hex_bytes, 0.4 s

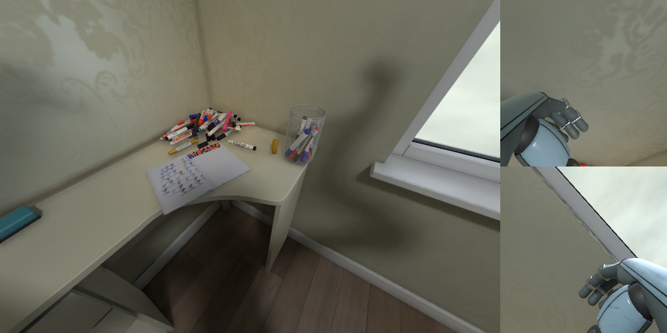R 278 -97 260, -72 11 68, 67 -13 73, 108, tips 16 23 126, 25 155 127, 7 155 127, -11 156 122, -28 156 103. L -354 -104 216, 70 15 69, 69 -38 -62, 108, tips 16 -23 126, 25 -155 127, 7 -155 127, -11 -156 122, -28 -156 103. Camera 384, 0 66 75, 100 0 0

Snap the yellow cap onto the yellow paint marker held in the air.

80080080080080080000080080080080080080080080080080080080080080080080080080080080080022B8008008007B08008007E6AD178C7F3A6680D81A9808C0
